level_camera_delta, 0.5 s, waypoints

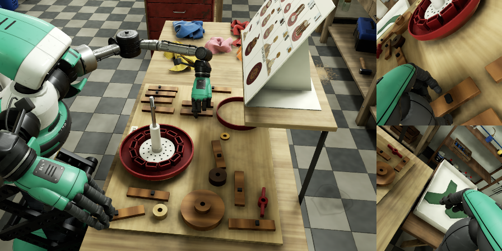R -208 504 344, 0 100 0, 99 0 -10, 96, tips 15 -12 123, 21 106 124, 4 106 125, -13 107 122, -28 104 102. L 28 798 996, 0 100 0, 12 0 99, 24, tips 15 -20 124, 15 -74 125, 6 -43 74, -10 -40 66, -21 -39 59. Base. Camera 826, -1 66 75, 100 1 0

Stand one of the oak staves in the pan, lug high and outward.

Ri502500500m501500500r500462496l502480507 L499502500500500500501t500500500i499500500m500500500r500500500l500500500 B500500500
